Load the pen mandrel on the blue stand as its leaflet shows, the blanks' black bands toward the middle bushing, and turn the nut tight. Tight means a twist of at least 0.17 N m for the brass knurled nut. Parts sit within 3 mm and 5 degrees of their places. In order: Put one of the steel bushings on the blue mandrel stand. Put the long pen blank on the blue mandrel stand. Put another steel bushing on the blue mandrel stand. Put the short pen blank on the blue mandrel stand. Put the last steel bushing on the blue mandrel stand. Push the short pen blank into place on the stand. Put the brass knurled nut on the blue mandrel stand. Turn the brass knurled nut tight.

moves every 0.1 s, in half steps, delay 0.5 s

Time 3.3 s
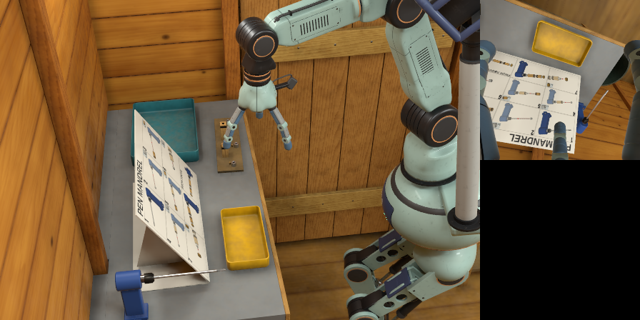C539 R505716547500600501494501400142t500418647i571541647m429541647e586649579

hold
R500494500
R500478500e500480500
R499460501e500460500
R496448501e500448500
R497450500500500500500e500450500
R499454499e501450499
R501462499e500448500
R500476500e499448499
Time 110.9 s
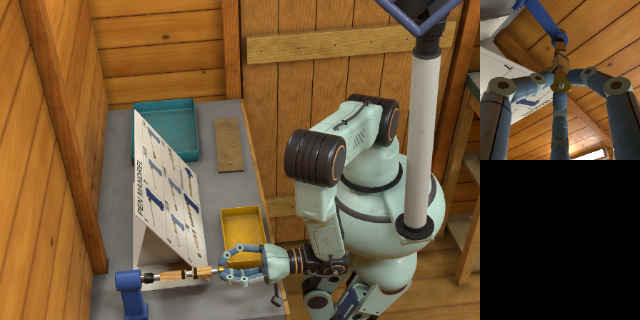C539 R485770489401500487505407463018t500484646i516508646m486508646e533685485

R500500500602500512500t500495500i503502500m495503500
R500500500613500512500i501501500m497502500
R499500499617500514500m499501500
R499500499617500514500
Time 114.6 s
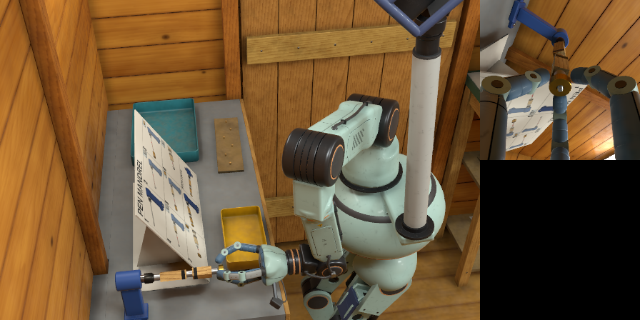C539 R483770488401500488500400497027t500479646i519511646m481511646e532684485

R499500499407500489500t500513494i484491491m515491491
R499500499393500488500t500521489i477487485m521487485
R500500500390500488500t500522488i476486485m523485484
R501500499393500488500
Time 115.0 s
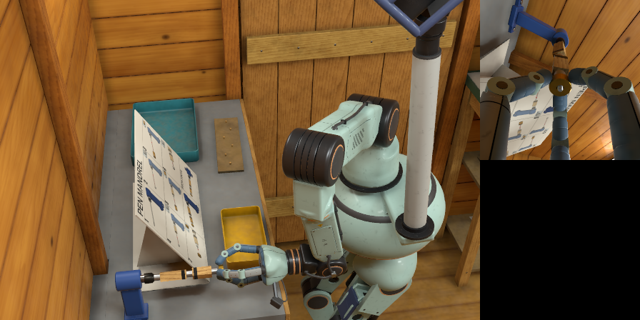C539 R483770488401500488499400507022t500481647i517509647m485509647e532684485

R501498499393500488500i478485485
R500498500390500488500
R500498500390500488500i479484485m523486484
R501498499393500488500
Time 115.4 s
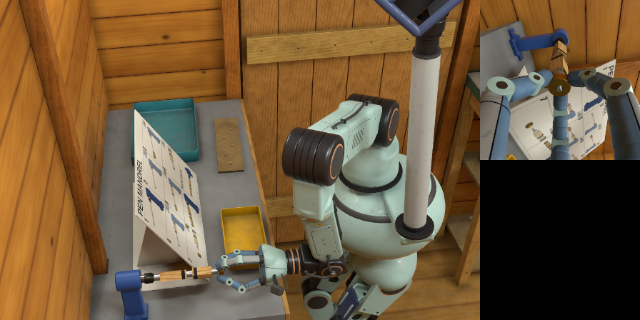C539 R483770489401501488491428569018t500482646i514509645m487508646e532684485

R500498500390500488500
R501498501390500488500
R501496501391502487500i480483486
R501496501391502487500
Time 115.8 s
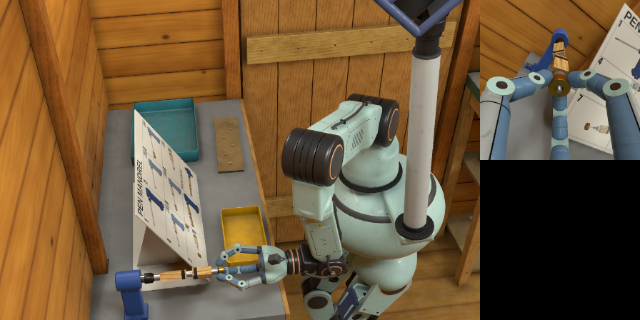C539 R483770488401501488488502599017t500482646i514510645m486508646e532684485

R501498501390500488500
R500498503391500490500
R500498503390500488500
R500498503391500487500i479482485m522484484
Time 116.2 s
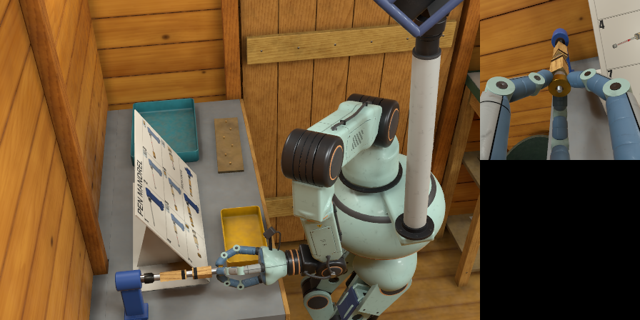C539 R483770488401500487492575566017t500482646i514510645m486508646e532685485

R501498504391500487500
R501498504391502487500
R500500503393502488500
R501500504393500488500
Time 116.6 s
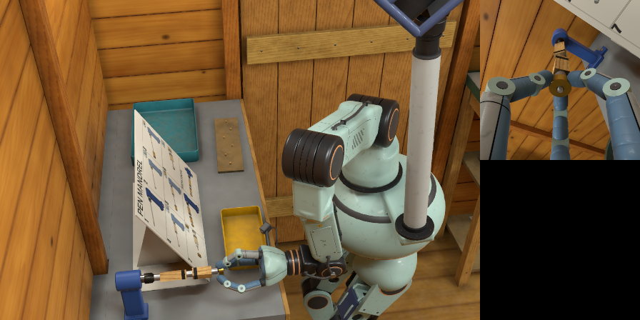C539 R483770488401500487501599489017t500483646i515510646m487509646e532685485

R501500504391500487500
R500500503391500487500
R500500503393500488500
R500502503391500487500i479482484m520484485
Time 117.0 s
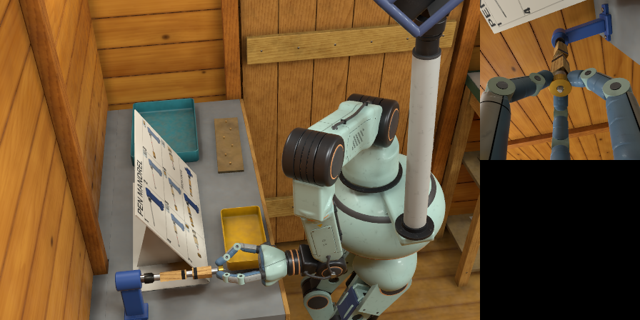C539 R483770488401500488509567427017t500483646i515509646m487509646e532684485

R500502503391500487500
R501502501391500487500
R501502501398500488500
R501502501435500492500
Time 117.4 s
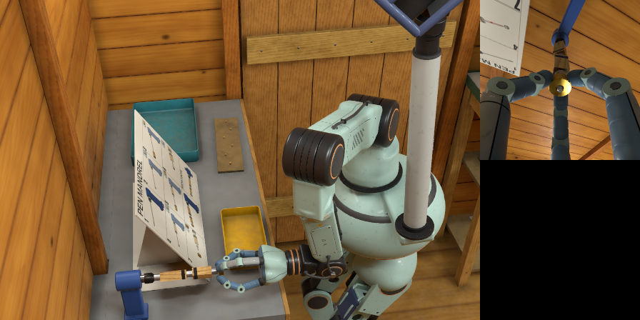C539 R483770488401500488512481402017t500483646i515509646m487508645e532684485

hold
hold
R500500500500500500500
hold
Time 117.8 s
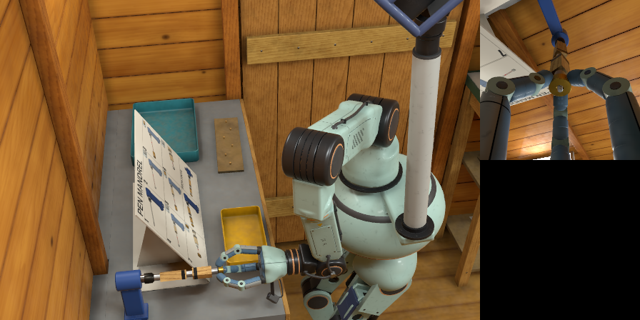C539 R483770488401500488506415447017t500482646i515509646m487508645e532684486

Rt500516492i483487489m515488489
R500502500503500500500t500506498i494495497m505496497
R500502500508500500500t500499500i501501500m499501500
R500502500524500502500t500497500i503501500m497501500
R500500500547500506500t500495500i504502500m496502500
R500500500578500510500
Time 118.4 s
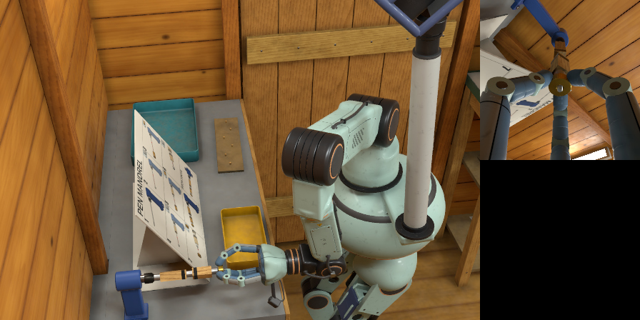C539 R483770488401500488504407464017t500482646i515508646m487508645e532684486

R500500500602500512500t500498500
R500500500613500512500t500499500m497502500
R500500500617500514500t500499500i501500500
R500500500616500515500
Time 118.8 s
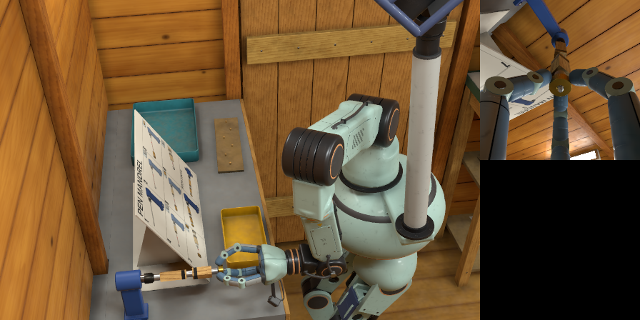C539 R483770488401500488506412452023t500480646i517511646m484510646e532684486

R500500500614500513500m498500501
R500500500617500514500i501501500
R500500500617500514500
R500500500616500515500
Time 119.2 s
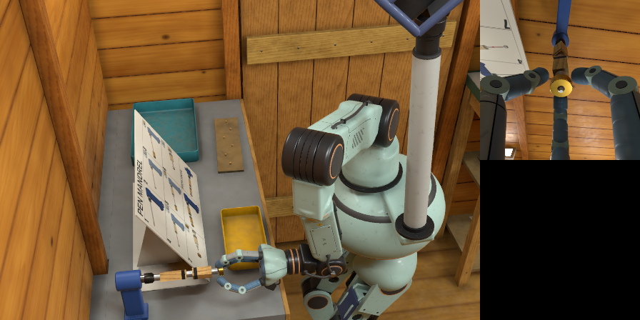C539 R483770488401501488511460409029t500477646i520512646m482511646e532684486

R500500500617500514500
R500500500617502514500
R500500500617500514500
R500500500614500513500
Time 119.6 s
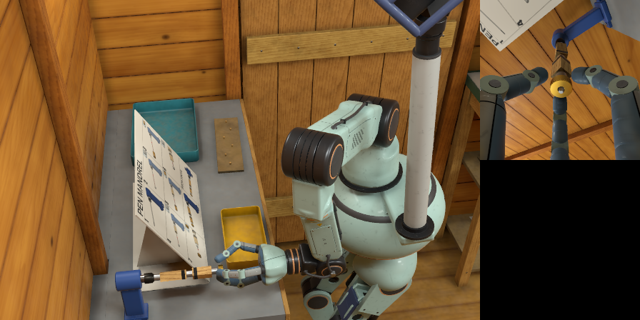C539 R483770488401500487511545412032t500476646i521512646m479512647e532684486

R500500500614500513500
R500500500617500514500
R500500500614500513500
R500500500614500513500
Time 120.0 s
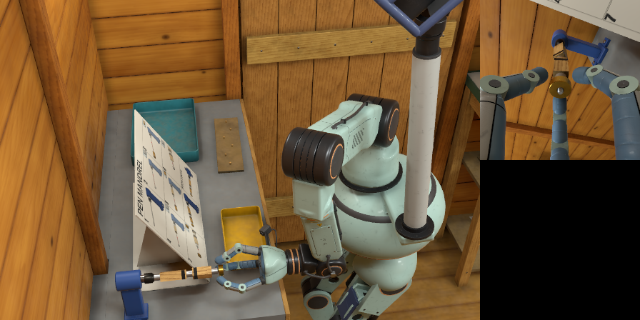C539 R483770488401500488502599490032t500476646i521513646m479512647e532684486

R500500500616500512500
R500500500617500514500
R500500500614500513500
R500502500616500512500
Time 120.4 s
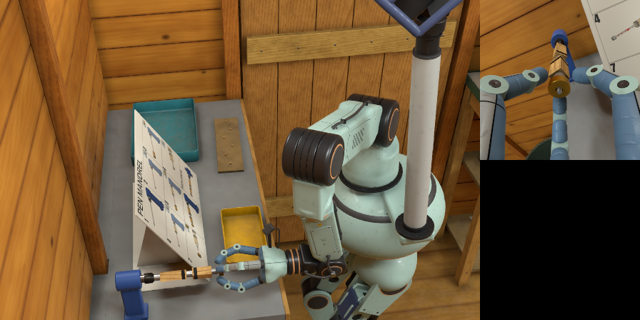C539 R483770488401500488492571570032t500476646i521513646m479512647e532684485

R500500500614500513500
R500500500617500514500
R500500500616500512500
R500500500617500514500
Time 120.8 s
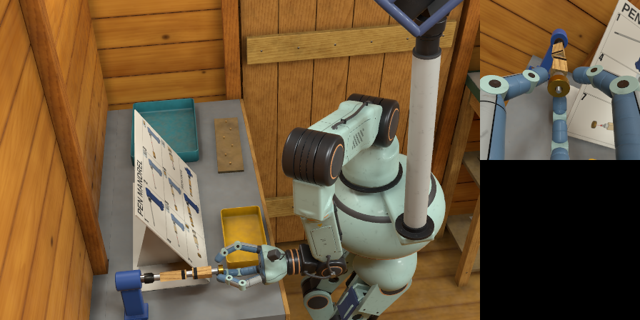C539 R483770488401500488488491599032t500476646i521513646m479512647e532684485

R500500500607500512500
R500500500569500506500
hold
hold
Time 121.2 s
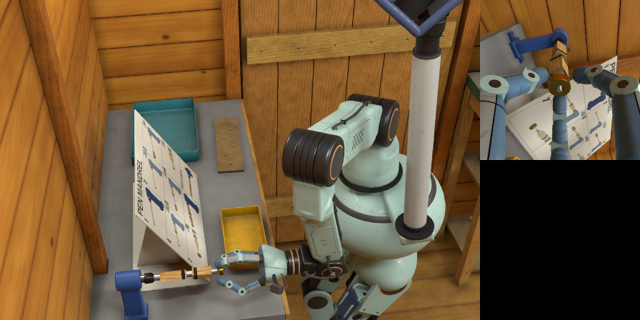C539 R483770488401500488493418557032t500476646i521513646m479512647e532685485

hold
Rt500505500i497498500m505498500
R500500500497500500500
R500500500492500500500t500505500i497498500m505497500
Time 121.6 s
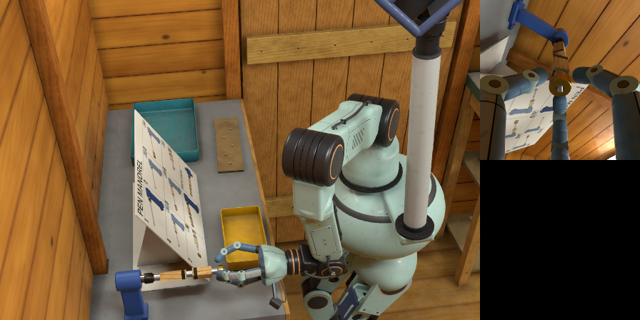C539 R483770488401500488500400498032t500476646i521513646m479512647e532684485

R500500500489500500500t500505500i496498500m505497500
R500500500484500498500t500501500i496498500m505497500
R500500500472500496500t500499500m503498500
R500500500435500492500t500505498i495497498m506496497
R500500500401500488500t500515493i485492491m515490490
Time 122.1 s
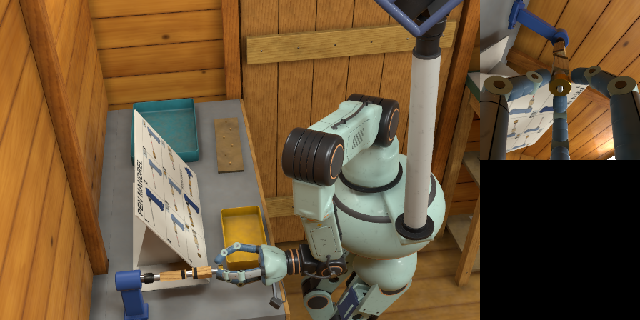C539 R483770488401500488500400499025t500480647i519511646m483510647e532684485

R500500500386500487500t500521490i478487486m523486484
R500500500383500486500t500523488i476486484m525484482
R500500500384500488500
R500498500382500488500
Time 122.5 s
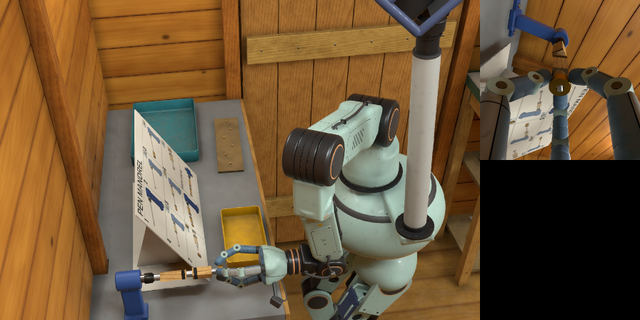C539 R483770488401500488497402519022t500480647i517510647m485509648e532684485

R500498500383500486500m524485483
R501498501383500486500i478485485
R501498501382502488500
R501498501382502488500
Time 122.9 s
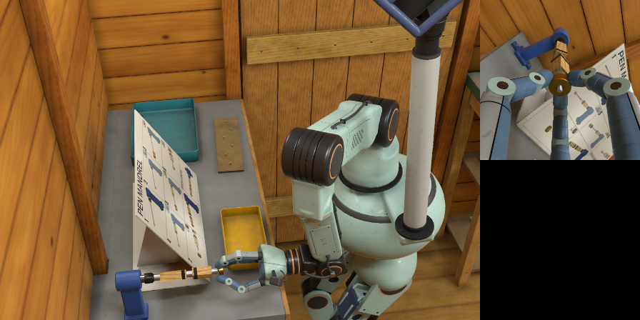C539 R483770488401501488489450586017t500482646i515509645m487508646e532684486

R501498501384500488500
R500498503383500486500
R500498503383500486500
R501498504383502486500i479484485m524484482
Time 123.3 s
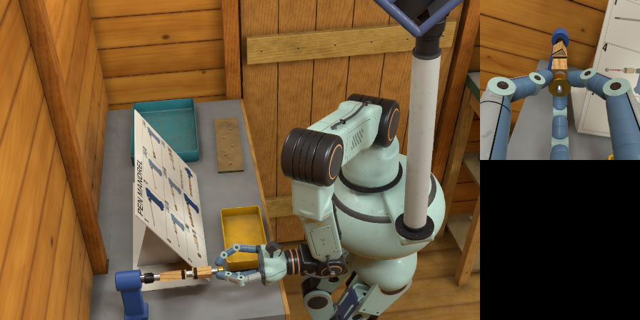C539 R483770488401501487488536593017t500482646i514509645m487508646e531684486

R501498504383502486500
R501498504383500486500
R501500504383500486500
R501500504382500485500
